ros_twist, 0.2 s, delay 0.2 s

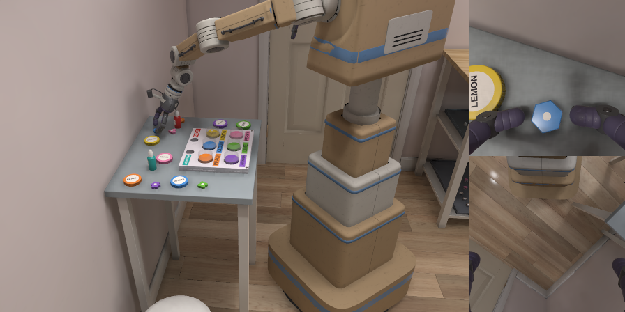R 283 29 1096, 0 0 -100, 0 100 0, 126, tips 0 -74 146, 0 74 147. L 440 612 792, 14 48 -87, 96 -28 -1, 39, tips 0 28 130, 0 -27 131. Base. Camera -893 1078 1559, 72 -44 -54, -53 -85 -2

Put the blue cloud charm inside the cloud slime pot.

right_twist: {linear: {x: -0.002, y: -0.001, z: 0.001}, angular: {x: 0.00, y: 0.00, z: 0.00}}
right_gripper: {position: 0.126}
right_thumb: {thumb_x: 0.000, thumb_y: 0.000, thumb_z: 0.000}
right_index: {index_x: 0.000, index_y: 0.000, index_z: 0.000}
left_twist: {linear: {x: -0.003, y: -0.003, z: -0.008}, angular: {x: 0.00, y: 0.00, z: 0.00}}
left_gripper: {position: 0.038}
left_thumb: {thumb_x: 0.000, thumb_y: 0.000, thumb_z: 0.000}
left_index: {index_x: 0.000, index_y: 0.000, index_z: 0.000}
cmd_vel: {linear: {x: 0.000, y: 0.000}, angular: {z: 0.00}}
